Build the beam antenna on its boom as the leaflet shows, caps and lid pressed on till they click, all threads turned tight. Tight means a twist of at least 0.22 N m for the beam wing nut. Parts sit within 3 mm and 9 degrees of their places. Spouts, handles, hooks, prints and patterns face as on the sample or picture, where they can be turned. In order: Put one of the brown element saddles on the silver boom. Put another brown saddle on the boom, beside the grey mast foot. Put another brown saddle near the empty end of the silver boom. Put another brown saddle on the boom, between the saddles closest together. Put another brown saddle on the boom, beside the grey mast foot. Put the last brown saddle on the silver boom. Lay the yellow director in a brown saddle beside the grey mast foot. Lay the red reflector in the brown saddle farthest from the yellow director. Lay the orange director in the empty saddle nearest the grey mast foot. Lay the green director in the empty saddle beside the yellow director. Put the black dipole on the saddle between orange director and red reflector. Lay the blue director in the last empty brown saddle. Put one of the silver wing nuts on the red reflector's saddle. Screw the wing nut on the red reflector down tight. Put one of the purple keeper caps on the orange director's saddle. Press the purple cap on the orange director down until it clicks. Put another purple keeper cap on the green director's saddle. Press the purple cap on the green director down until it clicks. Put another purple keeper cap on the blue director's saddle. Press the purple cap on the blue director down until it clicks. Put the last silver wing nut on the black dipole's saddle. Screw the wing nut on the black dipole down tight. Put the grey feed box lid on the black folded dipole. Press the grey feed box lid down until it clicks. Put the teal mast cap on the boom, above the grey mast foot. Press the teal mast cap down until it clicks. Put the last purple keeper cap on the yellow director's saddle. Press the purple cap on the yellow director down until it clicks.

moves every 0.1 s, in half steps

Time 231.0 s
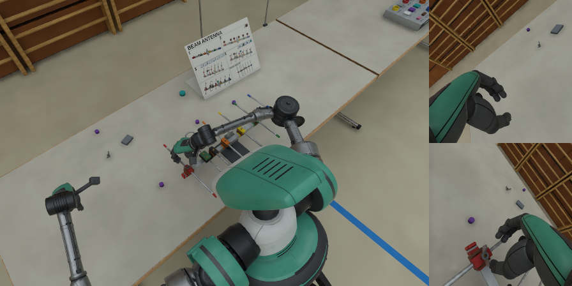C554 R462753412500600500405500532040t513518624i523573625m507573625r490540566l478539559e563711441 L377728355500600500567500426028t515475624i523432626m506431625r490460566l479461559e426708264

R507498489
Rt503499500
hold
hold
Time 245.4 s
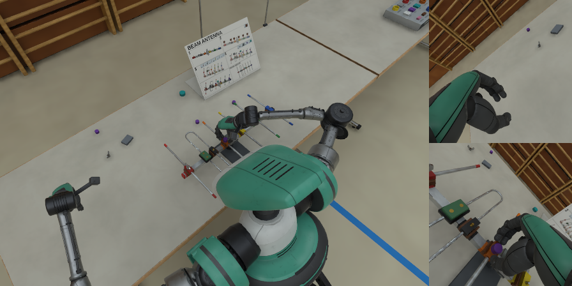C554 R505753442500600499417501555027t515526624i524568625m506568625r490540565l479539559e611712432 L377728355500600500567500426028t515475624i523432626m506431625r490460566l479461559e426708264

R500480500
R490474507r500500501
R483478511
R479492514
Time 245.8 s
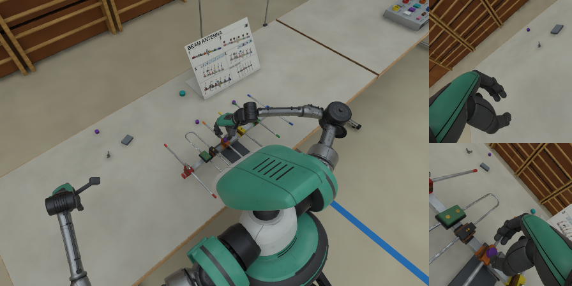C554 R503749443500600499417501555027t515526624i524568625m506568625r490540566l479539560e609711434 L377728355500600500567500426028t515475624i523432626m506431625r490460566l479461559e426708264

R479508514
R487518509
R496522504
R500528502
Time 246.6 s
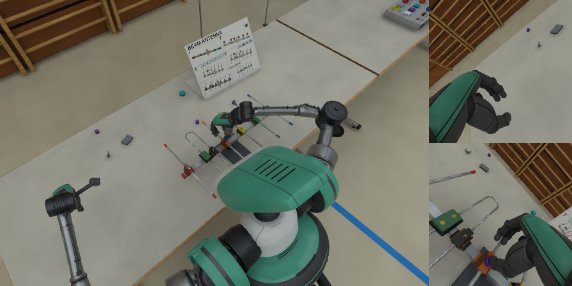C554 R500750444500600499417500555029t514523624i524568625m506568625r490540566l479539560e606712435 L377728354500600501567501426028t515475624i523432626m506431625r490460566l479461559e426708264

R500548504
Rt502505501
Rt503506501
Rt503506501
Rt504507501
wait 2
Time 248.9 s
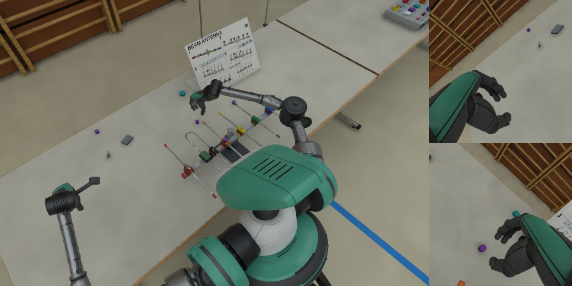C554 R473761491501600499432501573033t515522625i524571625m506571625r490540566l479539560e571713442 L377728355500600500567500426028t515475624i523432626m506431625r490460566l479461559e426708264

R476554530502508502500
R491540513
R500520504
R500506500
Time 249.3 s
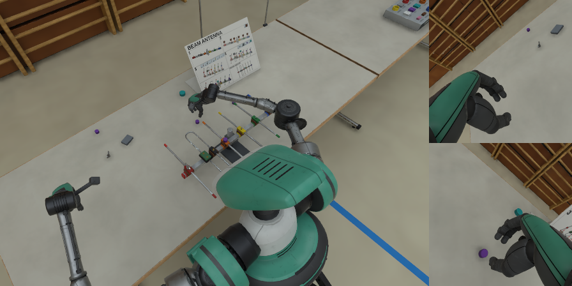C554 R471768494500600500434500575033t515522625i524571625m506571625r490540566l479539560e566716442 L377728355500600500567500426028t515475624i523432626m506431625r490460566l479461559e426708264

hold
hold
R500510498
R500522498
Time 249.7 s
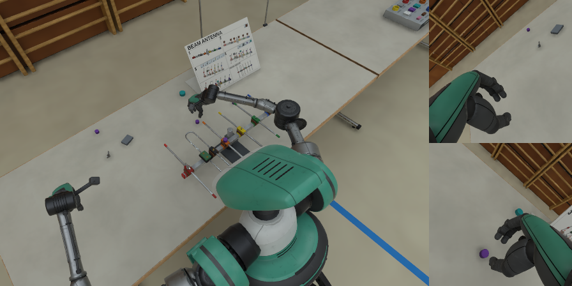C554 R471770493500600500434500575033t515522625i524571625m506571625r490540566l479539560e566717442 L377728355500600500567500426028t515475624i523432626m506431625r490460566l479461559e426708264

R500538498
R500550498
R500550498e492512501
R500542498t500503500i500498500m500497500
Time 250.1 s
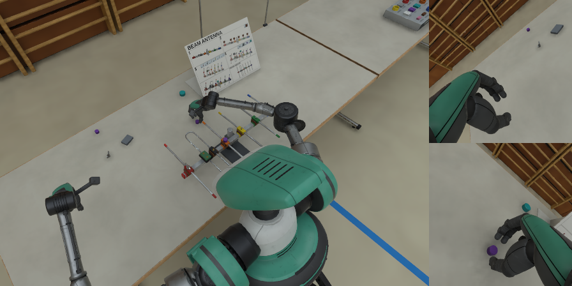C554 R471780493500600500434500575033t515522625i524571625m506571625r490540566l479539560e565720441 L377728355500600500567500426028t515475624i523432626m506431625r490460566l479461559e426708264

R500528498t500505499m500498499
R500522498t500502500m500498500
hold
hold
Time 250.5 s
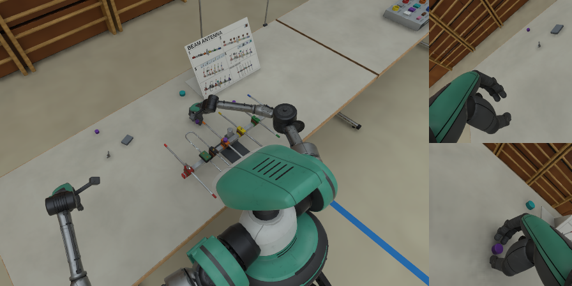C554 R471783493500600500434500575029t515525625i524569625m506569625r490540566l479539560e565722441 L377728355500600500567500426028t515475624i523432626m506431625r490460566l479461559e426708264

hold
R502500502t500505500i500495500m500495500
hold
R500500500t500505500i500494500m500495500
Rt500505500i500494500m500495500
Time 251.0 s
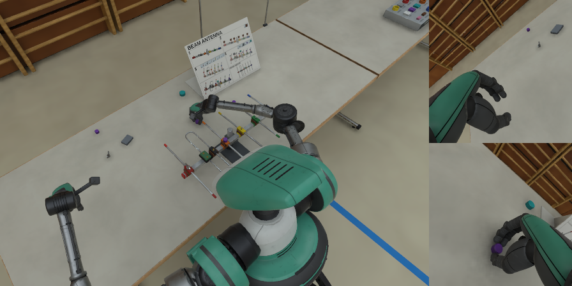C554 R471784493500600500434500575018t515530625i524563626m506563625r490540566l479539560e565722441 L377728355500600500567500426028t515475624i523432626m506431625r490460566l479461559e426708264

Rt500505500i500494500m500495500
Rt500505500i499494500m500495500
Rt500502499i499498499m500499499
Rt501507498i499497499m500498499r500500499l500500499
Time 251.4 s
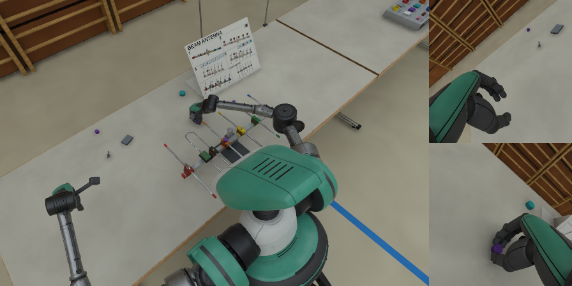C554 R471783493500600500434500575014t515531625i524559626m506561626r490540566l479539560e565722441 L377728355500600500567500426028t515475624i523432626m506431625r490460566l479461559e426708264

Rt501511496i499496498m500496498r500500497l500500497
Rt501513496i499494498m500495498l501500497
Rr500500497
Rm500494498r500500497l501501498
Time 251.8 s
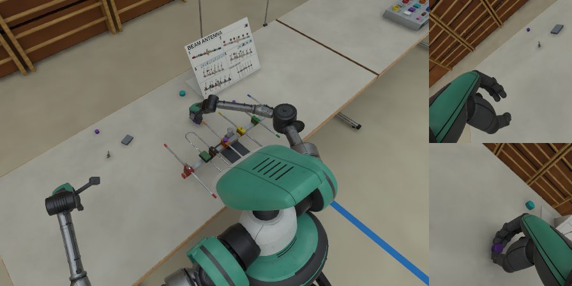C554 R471783493500600500434500575012t515533624i524559626m506561625r490540562l479540556e565722441 L377728355500600500567500426028t515475624i523432626m506431625r490460566l479461559e426708264

Rl501500498
Rr500500497l500500498
Rl500500498
R502492500r500501497l500500498
R502480500
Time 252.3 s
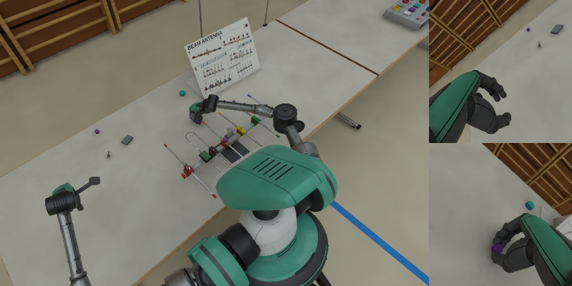C554 R471782493500600500434500575012t515533624i524559626m506561626r490540559l479540553e565722441 L377728355500600500567500426028t515475624i523432626m506431625r490460566l479461559e426708264

R500458500500504500500t501511497r500501498l500501498
R500436500500510500500
R502416498500522498500
R506404498500534498500r500501499l500501499e494454498
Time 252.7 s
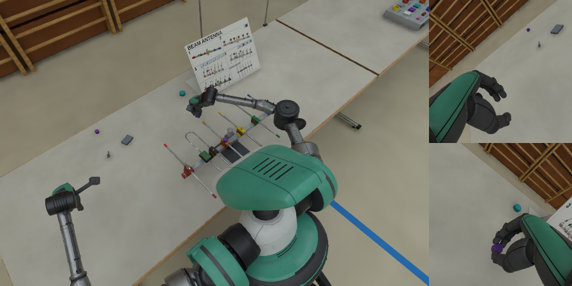C554 R471768493500600500443500582012t515533624i524559626m506561626r490541557l478541552e566717442 L377728355500600500567500426028t515475624i523432626m506431625r490460566l479461559e426708264

R523408492500544500500e506452500
R551426484500548500500
R579450478498546498500m499494497r499501499
R594468475498544498500
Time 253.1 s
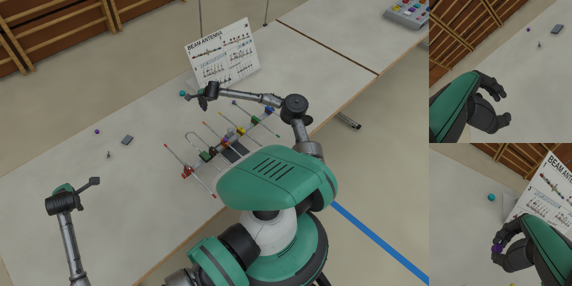C554 R483754490499600500474500597012t515533624i524559626m506560625r490542556l478542551e572709442 L377728355500600500567500426028t515475624i523432626m506431625r490460566l479461559e426708263

R600478472500544498500
R600482470500542498500
R602482470498542498500e567490491
R602482470498542498500
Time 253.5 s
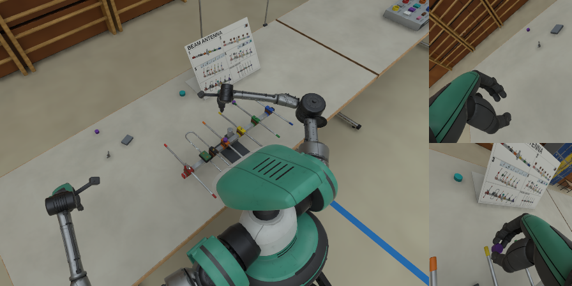C554 R505749484499600501506499600012t515533624i524559625m505560625r490542556l478542551e587707441 L377728355500600500567500426028t515475624i523432626m506431625r490460566l479461559e426708264

R602482472498542498500
R602484472498542496500
R600484472498542496500
R598482470498542498500
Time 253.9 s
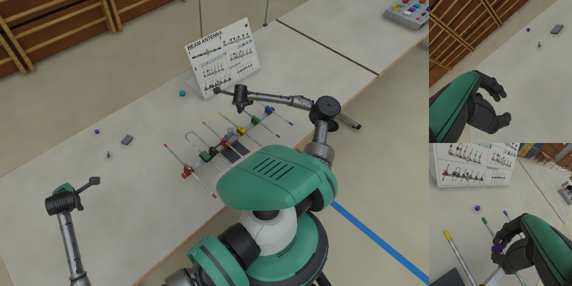C554 R526745478500600501536499593012t515533624i524559625m505560625r490542556l478542551e600708437 L377728355500600500567500426028t515475624i523432626m506431625r490460566l479461559e426708264

R590484473498538498500
R577488478498532498500
R553498486498522498500
R529512492498512498500
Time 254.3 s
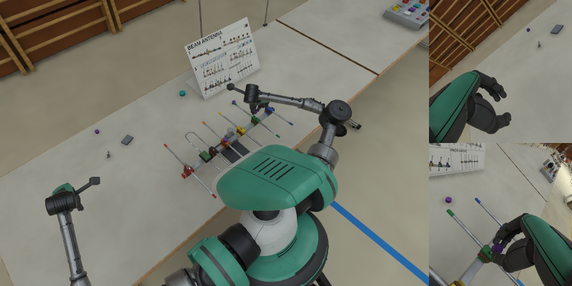C554 R540744474500600501554500584012t515533624i524559625m505560625r490542556l478542551e609709433 L377728355500600500567500426028t515475624i523432626m506431625r490460566l479461559e426708264

R512518495
hold
R500502500
hold
hold
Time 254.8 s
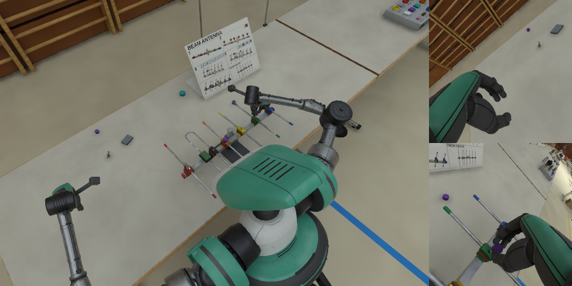C554 R541746474500600500555500583012t515533624i524559625m505560625r490542556l478542551e610710433 L377728355500600500567500426028t515475624i523432626m506431625r490460566l479461559e426708264

R502508502
R502518502
R502524502
R500524500
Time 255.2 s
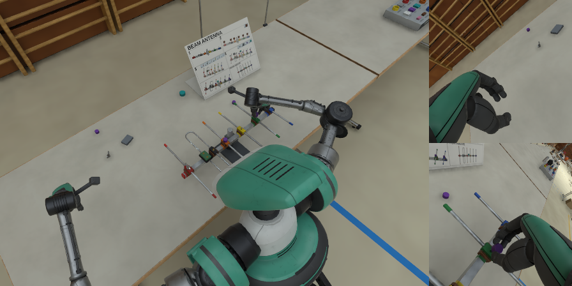C554 R541749474500600500555500584012t515533624i524559625m505560625r490542556l478542551e610711433 L377728355500600500567500426028t515475624i523432626m506431625r490460566l479461559e426708264

R500522500
R500520500
R500512500
Rt500511496m501496498r500501500
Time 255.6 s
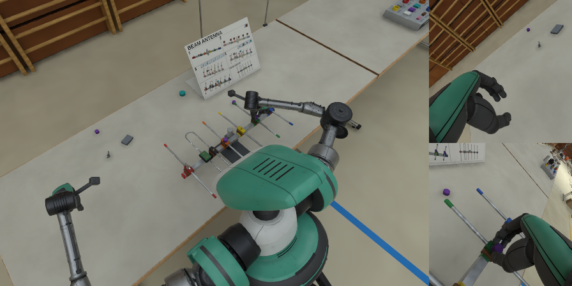C554 R541753474500600500555500584012t515533624i524559625m505560625r490542556l478542551e611712433 L377728355500600500567500426028t515475624i523432626m506431625r490460566l479461559e426708264

hold
hold
Rt501506499i499497499m500497499
Rt501500500i500501500m499499500r500499500
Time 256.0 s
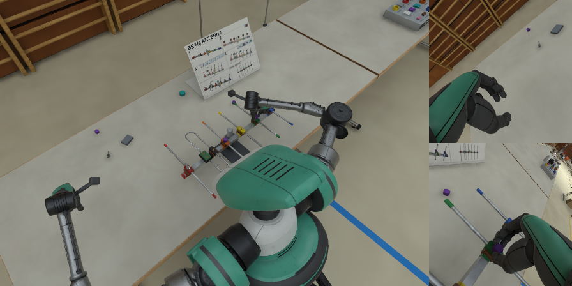C554 R541753474500600500555500584012t514533624i524559625m507561625r490543556l478542551e611712433 L377728355500600500567500426028t515475624i523432626m506431625r490460566l479461559e426708264

R500500500t501499500m499500500
Rt501499500i500502500m499501500
Rt501498500i500503500m500502500
Rt501497500i500503500m500503500
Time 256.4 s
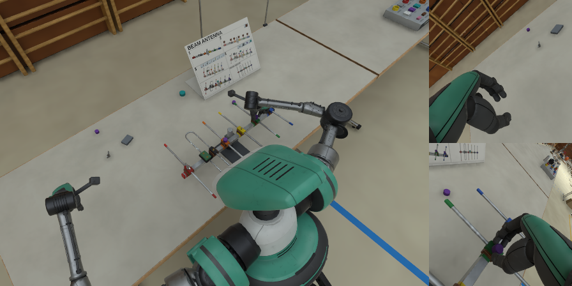C554 R541753474500600500555500584016t514530624i524561625m505562625r490542556l478542551e611712433 L377728355500600500567500426028t515475624i523432626m506431625r490460566l479461559e426708264

Rt500495500i500507500m501507500r500500503l500499503
Rt500496500m501505500r500499504
Rr500498507l501498506
Rl500499503
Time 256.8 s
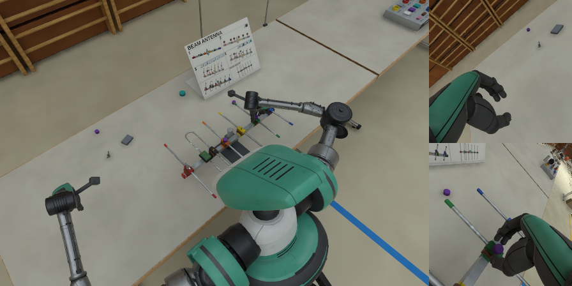C554 R541753474500600500555500584027t514526624i524567625m506568625r490541560l478540554e611712433 L377728355500600500567500426028t515475624i523432626m506431625r490460566l479461559e426708264

Rr500499504l500500503
Rr500500502l500500502
Rr500500502
Rr500500502
Rl501500501
R500494500
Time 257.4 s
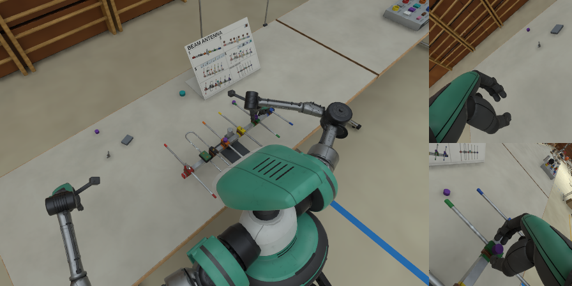C554 R541753474500600500555500584027t514525624i524568625m506568625r490540566l478540558e611712433 L377728355500600500567500426028t515475624i523432626m506431625r490460566l479461559e426708264

R500484500e500490500
R504476504l500499501
R509474511
R515484519
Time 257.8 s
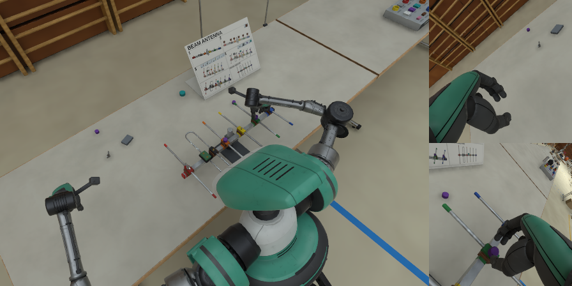C554 R542749475500600500555500584027t514525624i524568625m506568625r490540566l479539560e611710432 L377728355500600500567500426028t515475624i523432626m506431625r490460566l479461559e426708263

R518498523
R513512519
R507520510
R500522504
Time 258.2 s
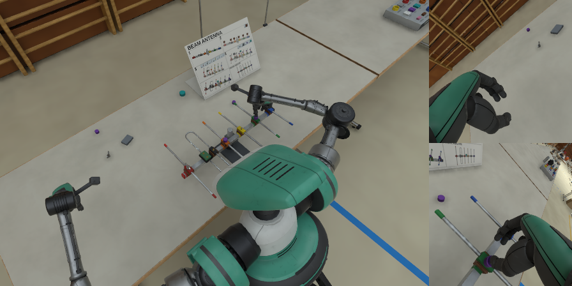C554 R545750479500600500555500584028t514525624i524568625m506568625r490540566l478539560e612711432 L377728355500600500567500426028t515475624i523432626m506431625r490460566l479461559e426708263

R500530502
R502534504t501500501
R502536504
R502538504
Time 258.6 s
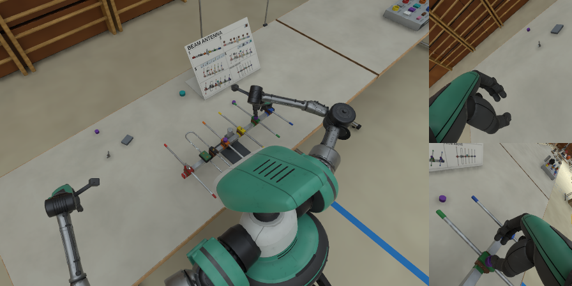C554 R544750479498600500555501584026t513527623i524568625m506568625r490540566l478539560e613711431 L377728354500600501567501426028t515475624i523432626m506431625r490460566l479461559e426708263

R502542504t503499501
Rt503498502
hold
R504542506t504497502
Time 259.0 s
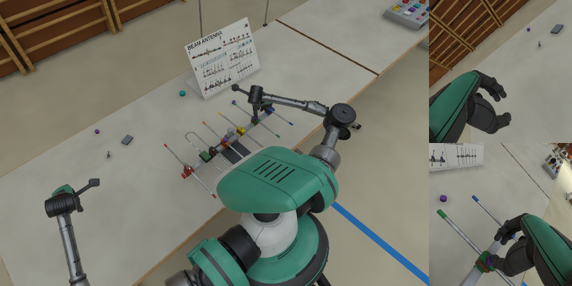C554 R544750479498600500555502584025t513527624i524568625m506568625r490540566l478539560e613711431 L377728354500600501567501426028t515475624i523432626m506431625r490460566l479461559e426708263

Rt504497502
hold
Rt505497502
hold
R502544504t505497502
R502546506t505496502
R502548506
Rt506496502
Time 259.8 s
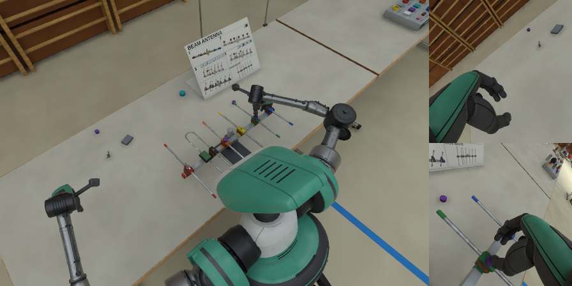C554 R544750479497600500555502584026t514527624i524568625m506568625r490540566l478539560e613711431 L377728354500600501567501426028t515475624i523432626m506431625r490460566l479461559e426708264

R502550504
hold
Rt507496502
R499508510498500500500t507495502 L499502510
Rt507494502
hold
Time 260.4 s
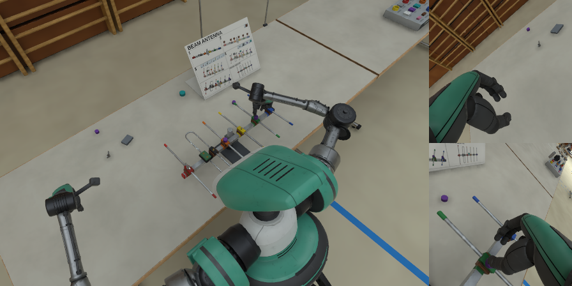C554 R544750480495600497554505584031t517522626i524568625m506568625r490540566l478539560e613711431 L377728355500600500567500426028t515475624i523432626m506431625r490460566l479461559e426708264

Rt502500500
Rt501502499
R498502500t500502499
R498488500502500498500t500502499
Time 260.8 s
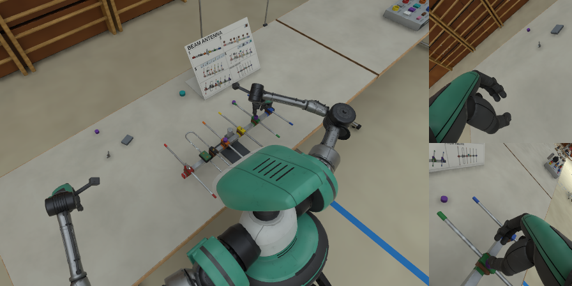C554 R544750480496600498554503584030t517523625i524568625m506568625r490540566l478539560e613711431 L377728355500600500567500426028t515475624i523432626m506431625r490460566l479461559e426708263

R486476505502496498500t500499500i500503500m500503500
R463474511502492498500t498498500
R437488521502486498500i500503500
R416510531500480498500
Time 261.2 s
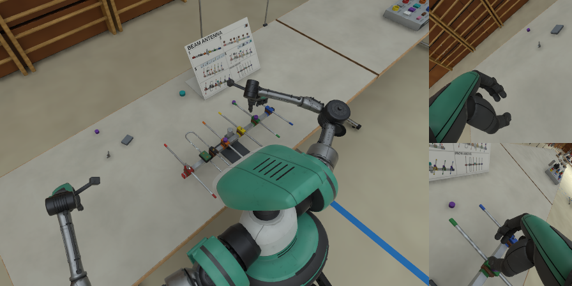C554 R537746482498600499550502587033t516522625i524571625m507571625r490540566l478539560e606710435 L377728355500600500567500426028t515475624i523432626m506431625r490460566l479461559e426708263

R405524537500478498500e424494530
R401528538502476500500e420494526
R399528538504476500500e421496520
R400528536502476500500
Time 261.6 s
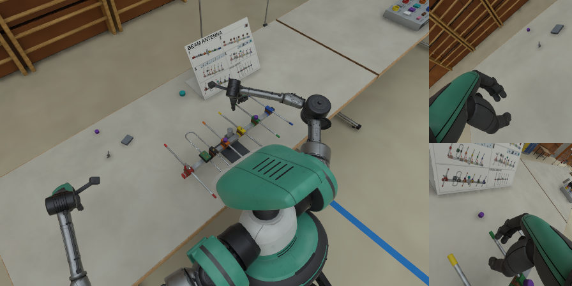C554 R516751490500600499534501594034t516522625i524571625m507571625r490540566l478539560e590708440 L377728355500600500567500426028t515475624i523432626m506431625r490460566l479461559e426708264

R400528536502476500500
R399528538504476500500
R408532535504478500500
R424538530502478500500
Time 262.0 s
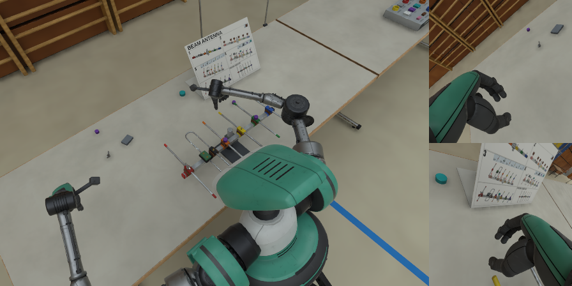C554 R495757498501600500517500598034t516522625i524571625m507571625r490540566l478539560e571710442 L377728355500600500567500426028t515475624i523432626m506431625r490460566l479461559e426708263

R449540520502482502500
R479536510502488502500e486508499
R496524504502494502500
hold
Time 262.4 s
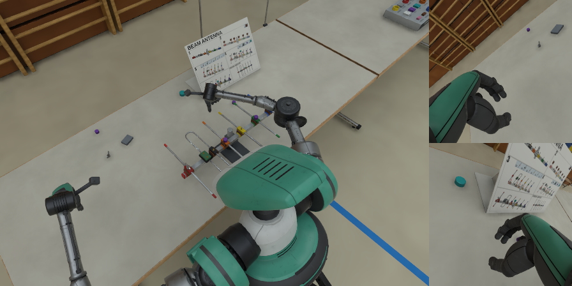C554 R488764501501600501508499600034t516522625i524571625m507571625r490540566l478539560e565713441 L377728355500600500567500426028t515475624i523432626m506431625r490460566l479461559e426708263

hold
hold
B502500497
B507501489
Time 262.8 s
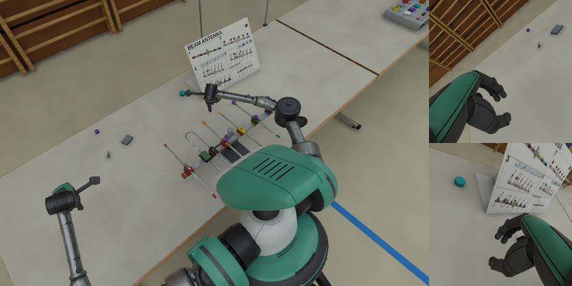C554 R489764501501600501508499600034t516522625i524571625m507571625r490540566l478539560e566713442 L377728356500600500567500426028t515475624i523432626m506431625r490460566l479461559e426708264

R500502500 B515503478
B523504468
B529504460
B532504455
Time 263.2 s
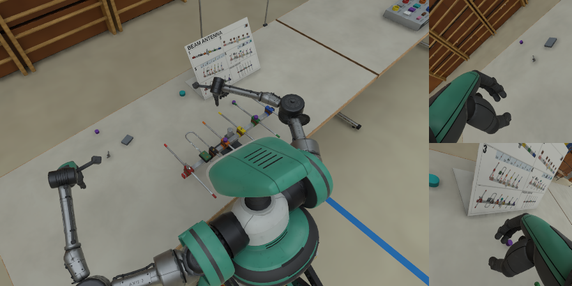C554 R500765513501600501518499598034t516522625i524571625m507571625r490540566l478539560e570713445 L373728380500600500559500419028t515475624i523432626m506431625r490460566l479461559e415708281

B532504455
B529504458
B525503464
B519502472
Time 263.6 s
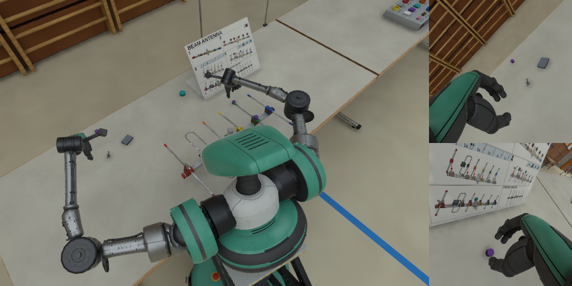C554 R515765526501600501530499595034t516522625i524571625m507571625r490540566l478539560e577713450 L374728409500600500549500413028t515475624i523432626m506431625r490460566l479461559e402708306

B511502483
hold
hold
hold
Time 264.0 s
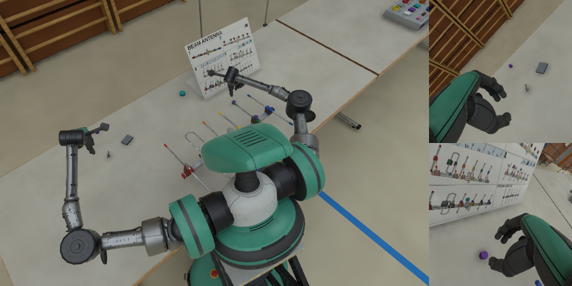C554 R518764527501600501532499595034t516522625i524571625m507571625r490540566l478539560e579713451 L374728413500600500547500412028t515475624i523432626m506431625r490460566l479461559e400708312

hold
hold
hold
hold
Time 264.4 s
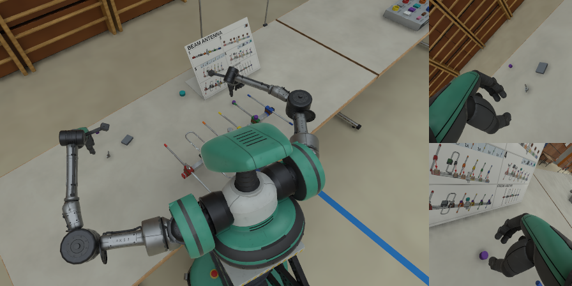C554 R518765527501600501532499595034t516522625i524571625m507571625r490540566l478539560e579713451 L374728413500600500547500412028t515475624i523432626m506431625r490460566l479461559e400708312

hold
hold
hold
R504506500
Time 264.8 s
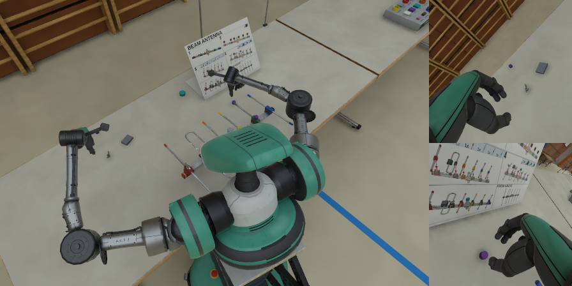C554 R518765527501600501532499595034t516522625i524571625m507571625r490540566l478539560e579713451 L374728413500600500547500412028t515475624i523432626m506431625r490460566l479461559e400708312

R508512499
R508516499500502500500
R508516501
R506510502
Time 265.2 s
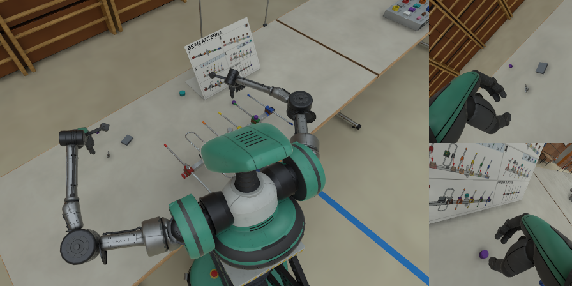C554 R519768527501600501532499595034t516522625i524571625m507571625r490540566l478539560e579714451 L374728413500600500547500412028t515475624i523432626m506431625r490460566l479461559e400708312

hold
hold
R500508498
R500520498
R502538498
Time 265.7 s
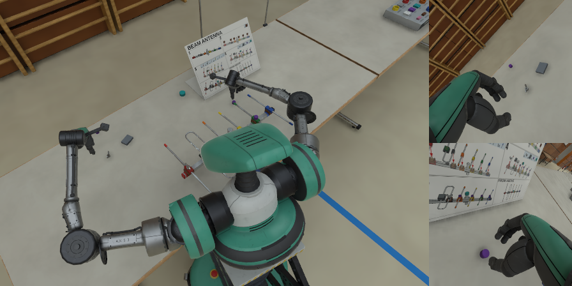C554 R520770527501600501532499595034t516522625i524571625m507571625r490540566l478539560e580715451 L374728413500600500547500412028t515475624i523432626m506431625r490460566l479461559e400708312

R502550500
R502548500
R500540498t499503500i500497500m500498500
R500528500t500506499i500498500m500499500
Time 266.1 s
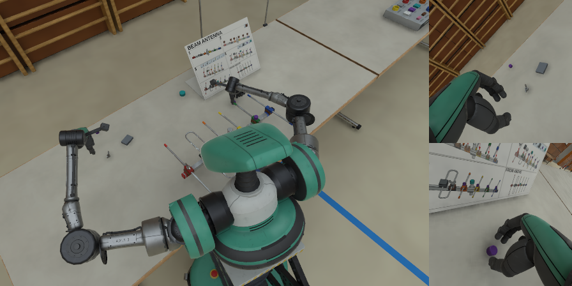C554 R520780527501600501532499595033t516523625i524571625m507571625r490540566l478539560e579719451 L374728413500600500547500412028t515475624i523432626m506431625r490460566l479461559e400708312

R500522500t500510498i499496499m500496499r500501498l501501498
Rt500501500i500499500m500499500r500501500l501500500
hold
Rr500500501l500500501
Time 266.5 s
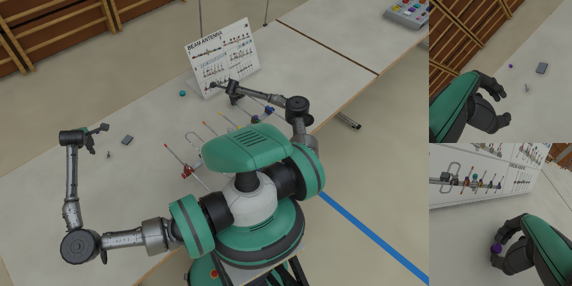C554 R520783527501600501532499595026t515527624i524568625m507568625r490541566l479539559e579721451 L374728413500600500547500412028t515475624i523432626m506431625r490460566l479461559e400708312

Rt500504500i500496500m500496500
Ri500495500
Rt500505500i500495500m500495500
Rt500504500i500495500m500495500
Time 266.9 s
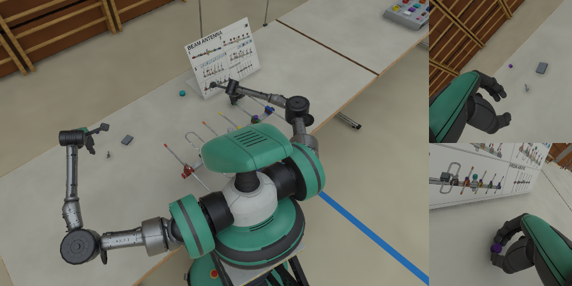C554 R520783527501600501532499595018t515531624i524564625m506564625r490541566l479539560e579721451 L374728413500600500547500412028t515475624i523432626m506431625r490460566l479461559e400708312

Rt500504500i500495500m500496500
Rt500502500i500495500m500495500
Ri500499500m500499500
Rt500507498i499498499m500498499r500500499l500500499
